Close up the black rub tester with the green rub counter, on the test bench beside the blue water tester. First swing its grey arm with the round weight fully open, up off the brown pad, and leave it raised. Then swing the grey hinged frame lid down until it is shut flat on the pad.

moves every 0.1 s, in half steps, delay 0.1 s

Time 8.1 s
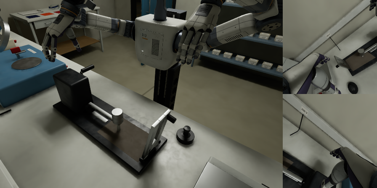C537 R427567407500600500438500421096t515488623i521606624m504606625r487607622l472604602e413555496 L538552378500600500562500579096t515512623i521394624m504394625r487393622l472396602e624535428

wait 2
Li501500500r500511501l500502501
Li502500500m501500500r500542494l502524507
Li502500500m502500500r502563467l506554496
Lr503549448l507560468
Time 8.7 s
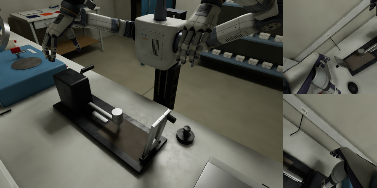C537 R427567407500600500438500421096t515488623i521606624m504606625r487607622l472604602e413555496 L538552378500600500561500579096t515512623i523395624m505394625r488439612l474425609e624535428

Ll505537455
Ll501510466
Ll500500486
Rt500501500i500499500m500499500r500499500l500499500 Lt500499500i500501500m500501500r500500495l500499494
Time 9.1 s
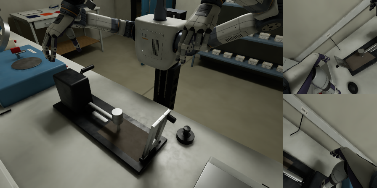C537 R427567407500600500438500421096t515488623i521606624m504606625r487607622l472604602e413555496 L538552378500600500561500579096t515512623i523394624m506394625r490460570l478462563e624535428

R507504495t500512501i500488501m500488500r500488500l500491505 L512516492503500505500t500488501i500515501m500512500
R521510490t500512501i500486501l500492504 L531540480508500510500
R539520480t500514501i500487500m500488500r500489500 L548566466514498519500t500486501i501513500m500512500
R553530473t500507500i500495500m500489500r500489500l501490503 L559584454517498524500t500488500i501511500m500512500
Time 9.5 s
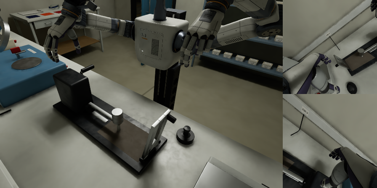C537 R431569405500600500438500421077t515501624i521591625m504594625r487594622l472594607e414555494 L542558376493600504561501579076t515499624i523410625m506406625r490460566l479461560e629545425

R558536468t500506500i500495500m500495500r500495500l500494502 L555596444522498529500t500487500i500512500m500512500
R556538469t500504500i500496500m500495500r500495500 L543596442524500532500t500488500i500512500m500512500
R555540471t500505500m500499500 L528592445525500534500t500489500i500512500m501512500
R555542473t501514500i500493500m500496500 L515582448523500534500t500490500i500505500m501512500
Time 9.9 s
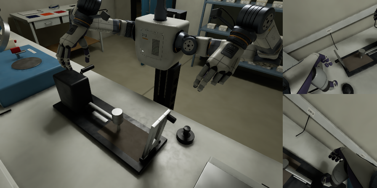C537 R442576399500600500438500421064t515508624i521586625m504587625r488587622l473585610e419558487 L551577365472594520560501580046t515484625i524425625m506422625r490460566l479461560e633579417

R553542473t500505500i500497500m500498500l499503499e525510469 L505576448524498532500t500492500i500505500m500505500
R553544473t500497500i500501500m500499500e524510473 L498566452524498532500t500497500m500504500
R551546474 L491558457524498532500t500501500i500501500m500501500
R552548477 L484554462525498534500t500495499i499503499m500505499r500499499l500500499e480554496
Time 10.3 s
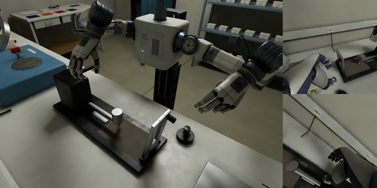C537 R452584394500600500438500421058t515511625i521584625m504585625r488586622l473585610e423559482 L551589357454583532559502580033t515478625i524430625m506429625r490460566l479461560e629596414

R548548476 L479544465523498534500t500499500i500501500m500501500r500499500l501500500
R548552476 L474540470523498534500t500494499i500503500m500503499r500500499l500500499
R546554475 L470532477523498534500t500501500i500499500m500499500r500500501l500500501
R546554475 L467530481525498534500i500499500
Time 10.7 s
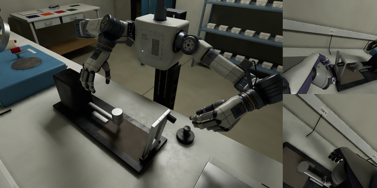C537 R463595389500600500438500421061t515509625i521585625m504585625r488586622l473584610e430565475 L545597350434560545558502581027t515474624i524432625m506432625r490460566l479461559e622609413

R542556478 L468524487525498534500
R539558480e527508479 L469520493524498532500
R537562481e527502481 L467518499526498532500l500500499
R532560484500502500500e524506485 L467514503525498534500
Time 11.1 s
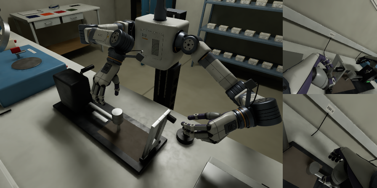C537 R470605385500600500438500421061t515509625i521585625m504585625r488586622l473584610e434568471 L539601349424539552557501582031t515476624i524431625m506431625r490460567l479461560e617617413

R529566488 L468512507525498534500
R521570488 L467508509523498534500
R514566493 L470506514522498531500
R507558497 L472506516521498527500
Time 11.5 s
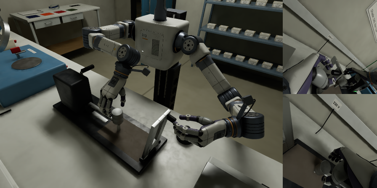C537 R475618382500600500438500422061t515509625i521585625m504585625r488586622l473584610e438572468 L532602350417511555556500583031t515476624i524431625m506431625r490460567l478461559e611628415

R504542501e501534496 L476502515516498522500
R500530500 L479500514509500514500
R500518500 L485500511505500507500
hold
